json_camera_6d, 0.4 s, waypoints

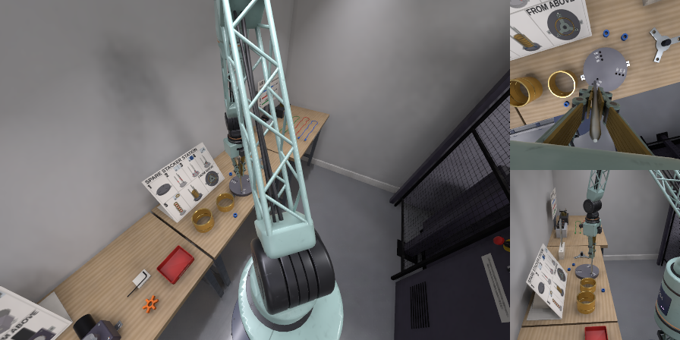R -89 18 1007, 0 72 70, 84 -38 39, 11. Camera 908, 0 -72 -70
{"arm": {"position": [-0.089, 0.018, 1.007], "rotation": [-0.547, -0.582, 0.602, 0.837, -0.383, 0.391], "gripper": 0.011}}

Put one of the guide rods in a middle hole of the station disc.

{"arm": {"position": [-0.089, 0.017, 1.006], "rotation": [-0.496, -0.603, 0.625, 0.868, -0.346, 0.356], "gripper": 0.000}}
